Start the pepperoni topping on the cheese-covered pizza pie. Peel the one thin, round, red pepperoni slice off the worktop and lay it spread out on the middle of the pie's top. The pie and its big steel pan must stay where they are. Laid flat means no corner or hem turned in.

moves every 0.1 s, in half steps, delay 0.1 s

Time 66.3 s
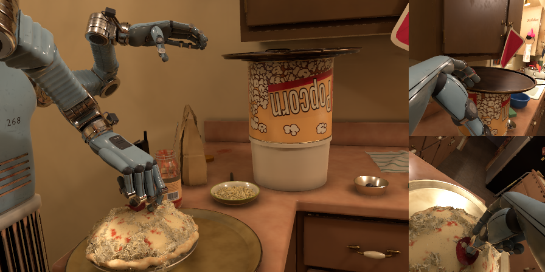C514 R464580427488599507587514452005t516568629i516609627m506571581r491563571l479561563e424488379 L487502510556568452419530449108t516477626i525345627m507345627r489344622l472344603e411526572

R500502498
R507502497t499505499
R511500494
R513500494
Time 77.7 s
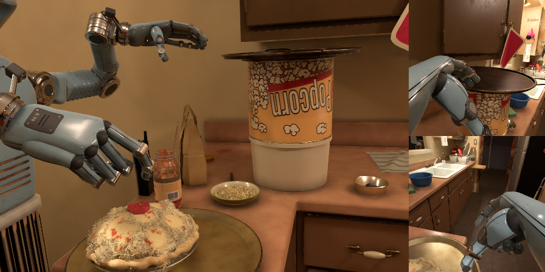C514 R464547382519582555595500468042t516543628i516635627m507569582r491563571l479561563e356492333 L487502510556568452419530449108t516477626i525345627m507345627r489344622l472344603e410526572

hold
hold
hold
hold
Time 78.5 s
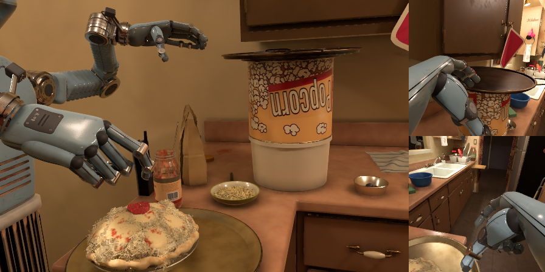C514 R464547382519582554595500468042t516543628i516635627m507569582r491563571l479561563e356492333 L487502510556568452419530449108t516477626i525345627m507345627r489344622l472344603e410526572

hold
hold
hold
hold
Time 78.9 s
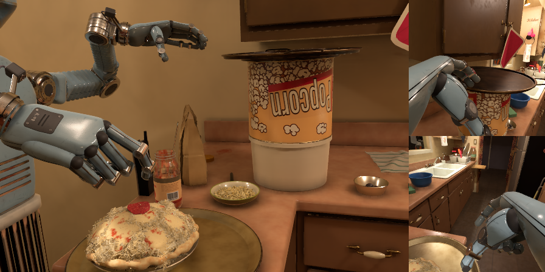C514 R464547382519582554595500468042t516543628i516635627m507569582r491563571l479561563e356492333 L487502510556568452419530449108t516477626i525345627m507345627r489344622l472344603e410526572

done
